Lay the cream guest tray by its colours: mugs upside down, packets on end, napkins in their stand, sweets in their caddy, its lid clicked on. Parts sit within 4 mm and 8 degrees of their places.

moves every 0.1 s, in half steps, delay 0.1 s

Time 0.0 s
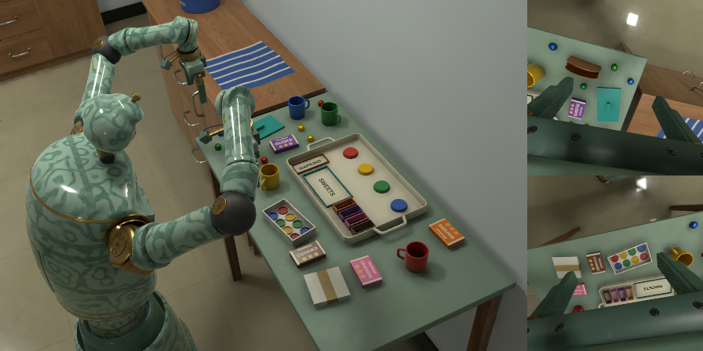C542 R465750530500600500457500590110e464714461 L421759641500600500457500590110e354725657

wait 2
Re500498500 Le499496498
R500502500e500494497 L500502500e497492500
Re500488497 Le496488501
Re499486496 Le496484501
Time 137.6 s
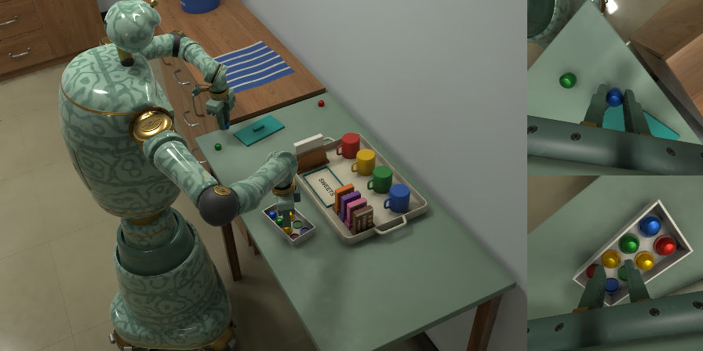C542 R486813545501600500490500600027e452734486 L438811663500600500545500589023e398760723

R440486605500508500500 L606446460500456500500
R434490610501508502500 L608450459500458500500
R433494612501506502500e583494595 L609452458500458497500
R434496613501506502500 L609454458500456497500
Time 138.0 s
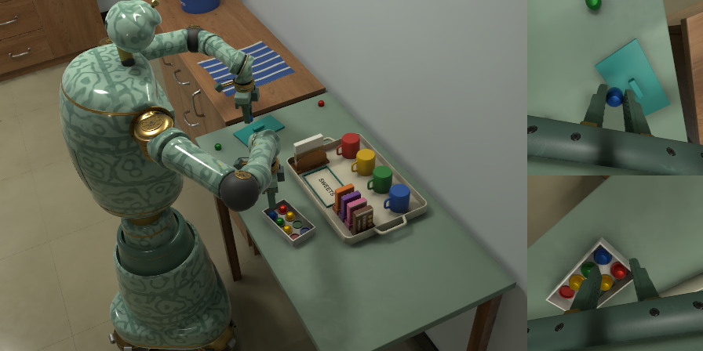C542 R475810566501600499495501600040e466733498 L461800655499600501514500599023e417750710

R433496615503506500500 L609458461500452497500
R434498613503506500500 L603466463500452497500
R434500613501506502500 L579480468500464497500
R433500615501506502500 L553492478500478497500
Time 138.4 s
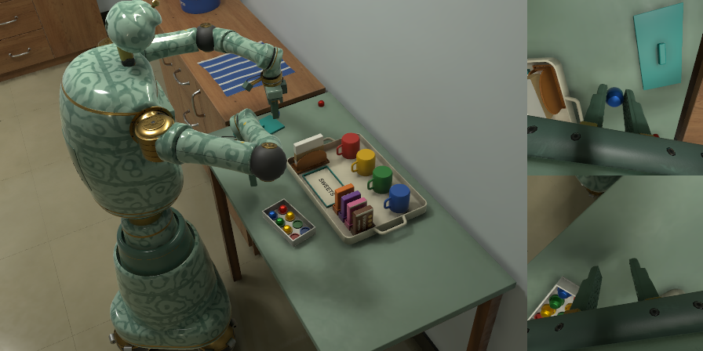C542 R461810590501600499500501600040e482734524 L484791646499600501480499598023e430740692

R431500616 L527500492500488497500
R431502616503506500500
R433504615503508500500
R433506615501506502500
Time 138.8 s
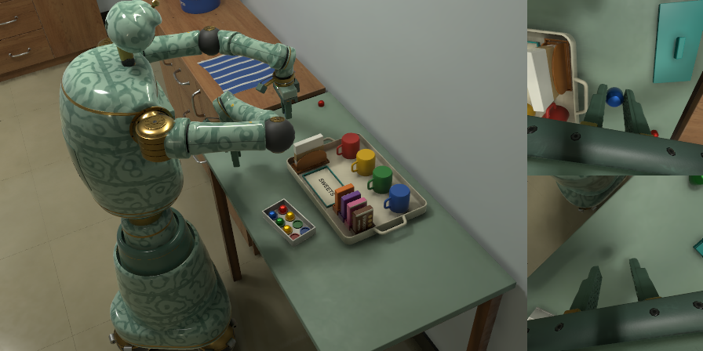C542 R447810614501600499504501600040e486739556 L492790643500600501469499595023e433739684

R436508612501506502500 L500500500499502498500
R440510605503506500500
R451512580503504500500
R467512553
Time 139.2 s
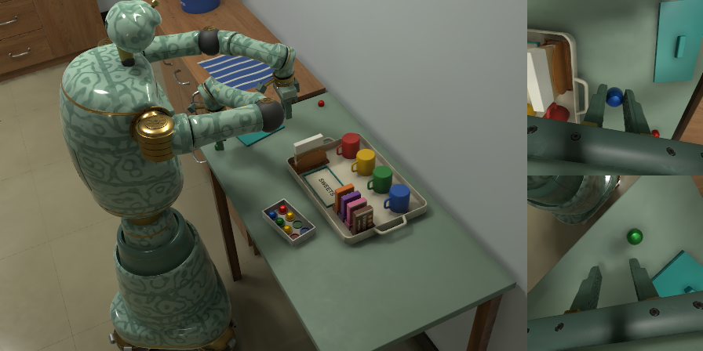C542 R434812638502600499509500600040e478743584 L492790643500600500470500595023e433739685

R484508527501502502500 L499498498
hold
hold
hold
